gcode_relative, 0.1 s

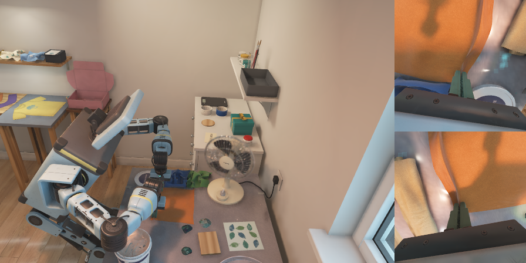R 445 -149 15, -1 7 -100, 100 1 -1, 2. L 449 44 15, 0 -7 -100, -100 1 0, 2. Base. Camera 631 -1145 1129, 0 86 -52, 100 3 6

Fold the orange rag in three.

T1 G91 G1 X-1.4 Y-0.1 Z-0.5 A0.0 B0.0 C0.0 S42.4
T2 G91 G1 X-0.9 Y-0.5 Z0.0 A0.0 B-0.2 C0.5 S42.4
